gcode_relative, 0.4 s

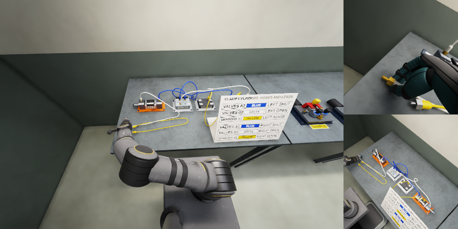R 427 452 864, 13 34 -93, 99 -4 12, 8, tips 14 27 104, 21 48 105, 5 48 105. Base. Camera 11 155 1544, 59 -3 -81, -6 -100 0

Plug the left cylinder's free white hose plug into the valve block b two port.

G91 G1 X0.5 Y0.3 Z4.5 A0.0 B0.0 C0.0 S0.0
M100 (thumb) 0.8 1.0 -0.1
